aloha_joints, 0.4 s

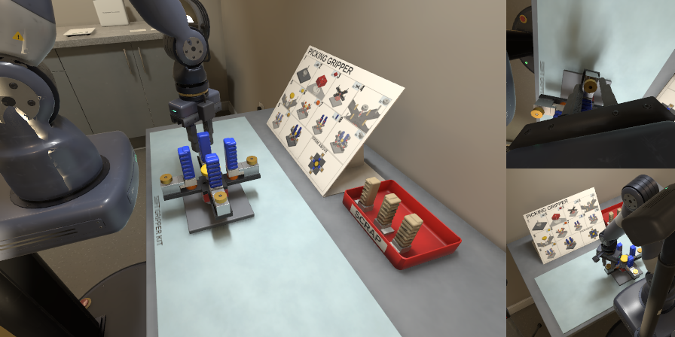R joints -17 30 122 0 28 75, 335 85 130, 1 0 -100, 85 53 1, 33. Torso joints 538. Base. Camera 293 -478 466, 23 76 -61, 95 -31 -3
[-0.298, 0.516, 2.134, 0.005, 0.483, 1.304, 0.30, 0.538, 0.000, 0.000, 0.000]

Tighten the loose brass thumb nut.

[-0.301, 0.516, 2.135, 0.000, 0.481, 0.427, 0.30, 0.538, 0.000, 0.000, 0.000]
